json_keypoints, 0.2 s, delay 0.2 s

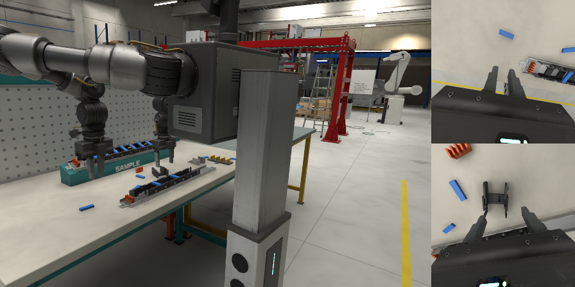R 491 -108 68, -1 0 -100, 3 -100 0, 76. L 352 300 146, 0 0 -100, 11 -99 0, 22. Base. Camera -505 712 476, 62 -75 -23, -76 -64 4
{"right": {"points": [492.0, -107.8, 188.4, 489.6, -60.2, 68.4, 492.9, -156.0, 68.5]}, "left": {"points": [352.6, 299.9, 265.6, 354.8, 278.9, 145.6, 350.1, 321.1, 145.6]}, "base": [0.0, 0.0, 0.000]}

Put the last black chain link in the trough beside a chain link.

{"right": {"points": [511.8, -94.3, 180.9, 522.2, -48.2, 60.7, 500.2, -141.5, 61.2]}, "left": {"points": [352.6, 300.1, 265.5, 354.9, 279.1, 145.5, 350.2, 321.2, 145.5]}, "base": [0.1, 0.0, 0.000]}
